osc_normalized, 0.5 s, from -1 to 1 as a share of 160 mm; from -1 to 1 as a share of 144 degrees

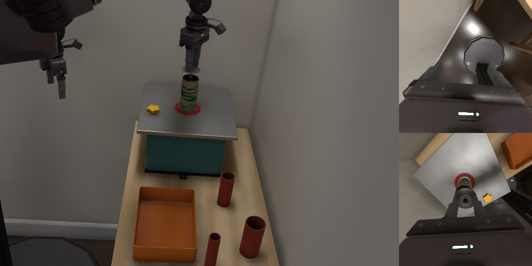R 571 -50 355, 0 0 -100, -88 -47 0, 33. L 221 255 192, 0 0 -100, 0 -100 0, 110. Base. Camera -174 -1101 939, 51 66 -55, 83 -55 11

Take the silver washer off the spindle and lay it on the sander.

[-0.396, -0.277, -0.069, 0.001, 0.001, 0.017, 0.58, -0.002, -0.002, 0.001, 0.000, 0.000, 0.000, -1.00, 0.000, 0.000, 0.000]
